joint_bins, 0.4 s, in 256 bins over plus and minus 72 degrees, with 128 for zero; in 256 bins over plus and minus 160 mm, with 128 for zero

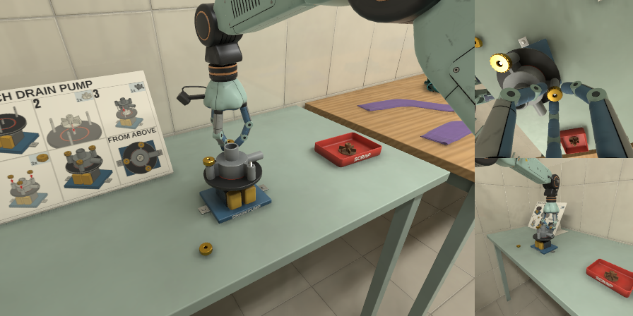R joints -30 34 63 -6 74 58, 518 288 134, 0 -1 -100, 89 -46 0, 27, tips 0 -21 147, 19 11 146, -18 11 147. Torso joints 155. Camera -51 311 422, 86 -6 -51, -10 -99 -5

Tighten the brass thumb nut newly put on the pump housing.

128 128 128 128 128 128 11 128 134 125 120 123 124 136 123 123 128
